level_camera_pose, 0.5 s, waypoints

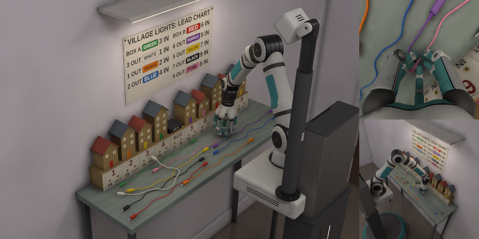R 226 1351 2201, -8 99 -9, -49 4 87, 22, tips 0 -18 147, 17 -6 148, 11 16 147, -11 17 148, -18 -7 148. Base. Camera 2229, 1 50 86, 100 -1 0
R557838800492599491451504587022t500500500i500500500m500500500r500500500l500500500 B500500500

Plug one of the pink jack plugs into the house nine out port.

R557838801492599491451504587000t500508496i491503495m494491495r506491494l509505494
